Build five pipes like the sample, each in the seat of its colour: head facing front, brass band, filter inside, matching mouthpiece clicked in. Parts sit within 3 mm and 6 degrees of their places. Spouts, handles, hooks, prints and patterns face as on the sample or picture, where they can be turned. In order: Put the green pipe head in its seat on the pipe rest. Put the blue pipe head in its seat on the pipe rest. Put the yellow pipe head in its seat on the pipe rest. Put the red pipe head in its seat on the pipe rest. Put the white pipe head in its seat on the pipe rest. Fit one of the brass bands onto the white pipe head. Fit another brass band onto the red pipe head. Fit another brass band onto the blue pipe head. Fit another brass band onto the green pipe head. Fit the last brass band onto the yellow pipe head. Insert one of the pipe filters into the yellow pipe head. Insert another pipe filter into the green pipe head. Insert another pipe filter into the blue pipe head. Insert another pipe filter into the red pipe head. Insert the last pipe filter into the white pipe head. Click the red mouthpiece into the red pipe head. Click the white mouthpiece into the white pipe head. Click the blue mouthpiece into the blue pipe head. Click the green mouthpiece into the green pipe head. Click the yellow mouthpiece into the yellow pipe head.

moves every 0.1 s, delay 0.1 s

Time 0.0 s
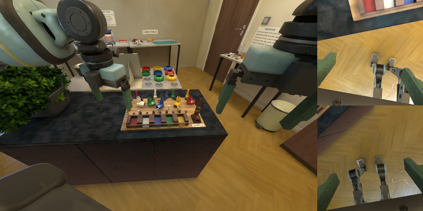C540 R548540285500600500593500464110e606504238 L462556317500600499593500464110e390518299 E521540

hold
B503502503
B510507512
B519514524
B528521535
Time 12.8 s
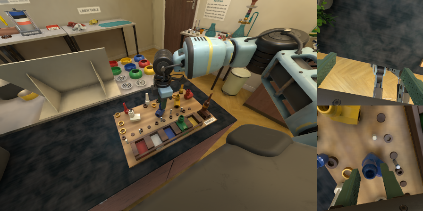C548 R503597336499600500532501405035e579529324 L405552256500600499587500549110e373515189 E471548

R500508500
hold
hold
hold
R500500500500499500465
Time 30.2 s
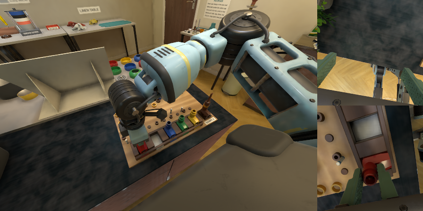C548 R482595290499600501541501409032e549520323 L405552256500600499587500549110e373515189 E471548

R500500500500500500500
hold
R500493500
R500481500
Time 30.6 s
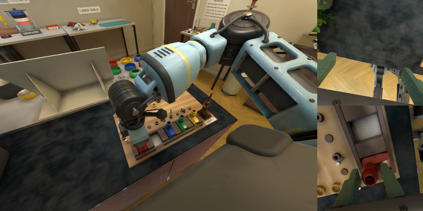C548 R482594290499600501541501409036e549519323 L405552256500600499587500549110e373515189 E471548

R499473503500498500500
R497470507500496500500e505483496
R493479516500490500500
R487495529500480500500
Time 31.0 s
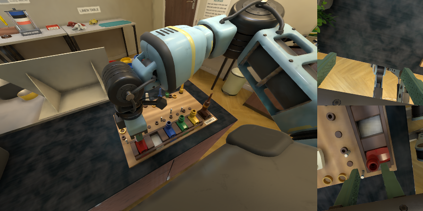C548 R480583294499600501548501412036e551514322 L405552256500600499587500549110e373515190 E471548

R484509538500475499500
R483512541500473500500
R483511540500472500500
R483511540501472500500
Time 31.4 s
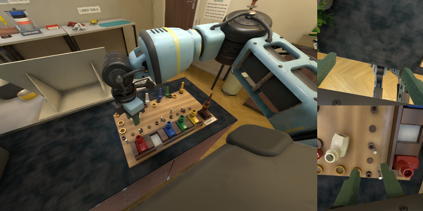C548 R473587310500600500578500438036e549521323 L405552256500600499587500549110e373515189 E471548

R484510536501475500500
R487508529500480500500e490507499
R492505518500487500500
R497501508
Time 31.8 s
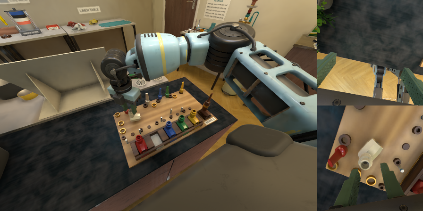C548 R467590323500600500593500463036e544525323 L405552256500600499587500549110e373515189 E471548

hold
hold
hold
R500503500
R500507501501500500500
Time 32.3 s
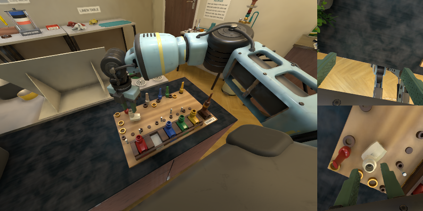C548 R467590323500600500593500464036e544525323 L405551256500600499587500549110e373515189 E471548

R500513501
R500517500
R500516500
R500512500
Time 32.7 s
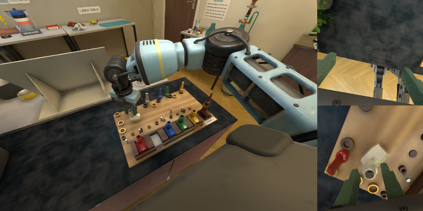C548 R467596324500600501593500464036e544528323 L405551256500600499587500549110e373515189 E471548

R500506500
hold
hold
R500500500500500500464
hold
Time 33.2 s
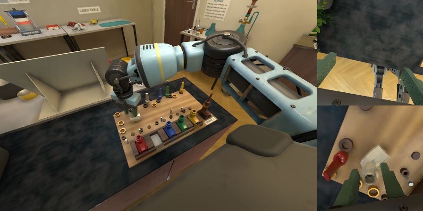C548 R467598324500600501593500464036e543529323 L405551256500600499587500549110e373515189 E471548

hold
hold
R503496497500504500500
R509489492500511500500
